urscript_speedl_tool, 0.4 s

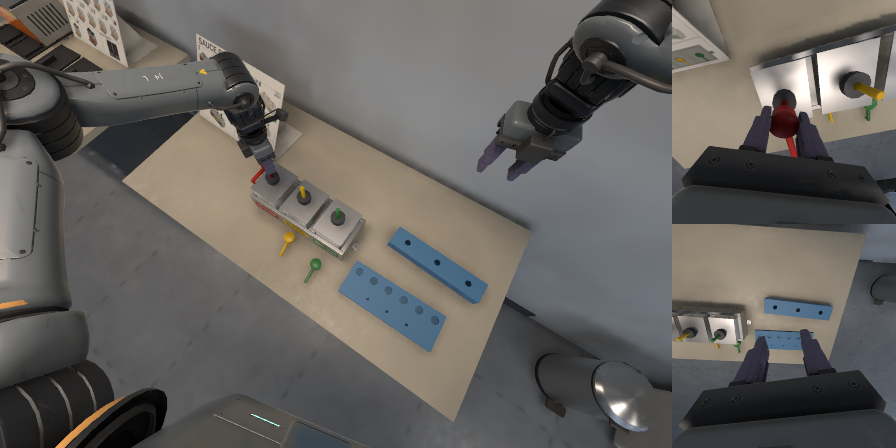R 303 406 273, 0 100 1, 94 0 -34, 46. L -202 632 436, 0 100 1, 52 1 -86, 36. Base. Head 19 69. Camera 866, 0 93 37, 100 0 0

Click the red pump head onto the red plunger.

speedl(in_tool([0.000, 0.000, 0.000, 0.00, 0.00, 0.00]), a=5) # right
rq_move(132) # right
speedl(in_tool([0.001, -0.001, 0.013, 0.00, 0.00, 0.00]), a=5) # left
rq_move(184) # left
set_base([0.000, 0.000, 0.000])
set_head([0.00, 0.00])
